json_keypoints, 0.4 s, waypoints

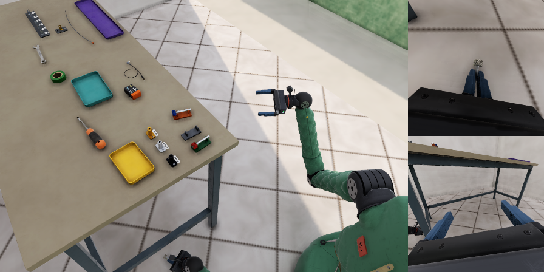R 418 -730 641, 100 -3 -7, -1 -97 26, 110. L 883 -184 47, 61 -37 -70, -52 -86 0, 7. Camera 719 282 1646, -2 -63 -78, -100 3 0
{"right": {"points": [297.9, -725.8, 649.7, 418.5, -667.0, 624.6, 416.6, -792.7, 657.8]}, "left": {"points": [809.7, -140.3, 131.4, 875.9, -195.7, 46.9, 889.8, -172.7, 47.0]}}

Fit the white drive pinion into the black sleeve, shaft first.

{"right": {"points": [297.8, -725.8, 649.6, 418.4, -667.1, 624.5, 416.5, -792.8, 657.7]}, "left": {"points": [778.9, -110.4, 153.7, 842.4, -168.1, 69.2, 854.1, -151.8, 69.3]}}
